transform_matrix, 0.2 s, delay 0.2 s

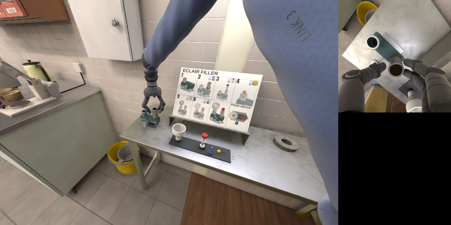R 783 181 132, 0 0 -100, 43 -90 0, 43, tips 0 -33 176, 15 32 178, -15 33 178. Camera 145 8 564, 82 9 -57, 11 -99 0
matrix: 0.902 0.431 0.002 0.783 0.431 -0.902 0.001 0.181 0.002 0.000 -1.000 0.132; gripper: 0.043; thumb: 0.000 -0.033 0.176; index: 0.015 0.032 0.178; middle: -0.015 0.033 0.178

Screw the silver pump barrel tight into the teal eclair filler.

matrix: 0.423 0.906 -0.001 0.781 0.906 -0.423 0.002 0.180 0.002 -0.002 -1.000 0.132; gripper: 0.034; thumb: 0.000 -0.029 0.176; index: 0.015 0.027 0.178; middle: -0.015 0.027 0.177
